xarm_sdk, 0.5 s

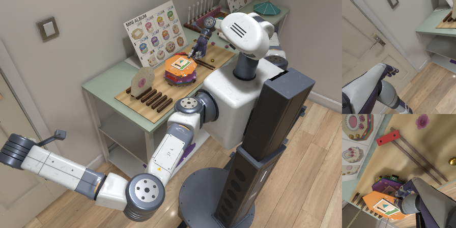R 563 -188 102, -26 94 -20, 6 -19 -98, 0, tips 15 42 123, 24 52 125, 7 52 125, -10 43 56, -22 42 51. L 229 703 223, 0 0 -100, -100 0 0, 96, tips 15 12 123, 21 -106 124, 4 -106 125, -13 -107 122, -28 -104 102. Base. Camera -374 631 925, 55 -41 -72, -58 -81 1
right.set_servo_cartesian([563.2, -187.6, 101.6, -101.4, -0.5, 15.6])
right.set_gripper_position(0)
right.move_thumb(15.4, 42.4, 123.3)
right.move_index(23.8, 52.0, 125.5)
right.move_middle(6.7, 52.5, 124.9)
right.move_ring(-10.2, 42.6, 56.0)
right.move_little(-22.1, 42.0, 51.0)
left.set_servo_cartesian([228.8, 702.7, 223.2, 180.0, 0.0, -90.0])
left.set_gripper_position(850)
left.move_thumb(15.0, 12.0, 123.1)
left.move_index(21.1, -105.6, 124.2)
left.move_middle(4.0, -106.2, 125.3)
left.move_ring(-12.6, -106.9, 121.5)
left.move_little(-28.2, -104.4, 102.2)
base.move(0.0, 0.0, 0.0)

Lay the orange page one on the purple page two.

right.set_servo_cartesian([563.9, -188.1, 96.1, -103.3, 0.0, 15.3])
right.move_thumb(24.2, 89.8, 86.9)
right.move_index(15.5, 23.1, 107.5)
right.move_middle(3.5, 27.8, 107.5)
right.move_ring(-10.5, 42.1, 55.8)
right.move_little(-21.6, 41.6, 51.3)
left.set_servo_cartesian([228.7, 702.9, 223.1, 180.0, 0.0, -90.0])
